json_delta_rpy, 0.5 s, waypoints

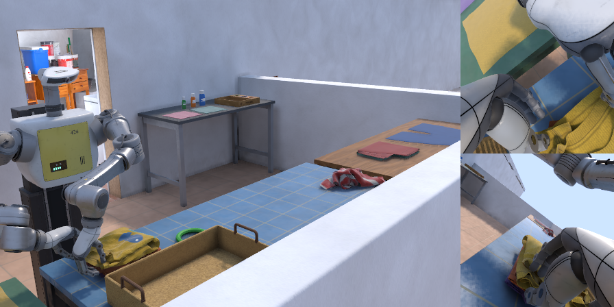R 514 -182 66, 0 49 -87, -1 87 49, 26, tips 15 30 134, 25 72 135, 7 72 135, -11 72 131. L 648 -179 67, -1 45 -89, -1 89 45, 25, tips 15 -30 134, 24 -72 135, 6 -71 135, -11 -72 131. Base. Camera 1897 -773 810, -69 67 -28, 70 71 -3

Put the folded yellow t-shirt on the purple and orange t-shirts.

{"right": {"position": {"x": -0.6, "y": -12.0, "z": 27.0}, "rotation": {"roll": -7.2, "pitch": 0.1, "yaw": 0.5}, "thumb": {"thumb_x": -0.2, "thumb_y": -0.3, "thumb_z": 0.0}, "index": {"index_x": 0.0, "index_y": 0.3, "index_z": 0.1}, "middle": {"middle_x": 0.0, "middle_y": -0.1, "middle_z": 0.0}, "ring": {"ring_x": 0.0, "ring_y": 0.2, "ring_z": 0.2}}, "left": {"position": {"x": 1.2, "y": -8.2, "z": 25.4}, "rotation": {"roll": -6.0, "pitch": 0.0, "yaw": 0.5}, "grip": 0.25, "thumb": {"thumb_x": -0.1, "thumb_y": 0.2, "thumb_z": 0.0}, "index": {"index_x": 0.0, "index_y": 0.4, "index_z": 0.0}, "middle": {"middle_x": 0.0, "middle_y": -0.1, "middle_z": 0.0}, "ring": {"ring_x": 0.0, "ring_y": 0.4, "ring_z": 0.0}}, "base": {"forward": 0.1, "left": -0.1, "turn_left": 0.0}}
